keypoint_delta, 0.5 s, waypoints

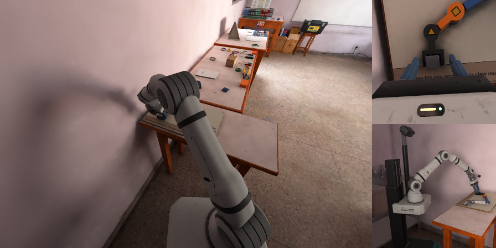R -166 602 658, 16 91 38, 91 1 -42, 67. Base. Camera 657, 0 73 69, 100 0 0

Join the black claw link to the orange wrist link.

R563430480482493516506507484 B500500500
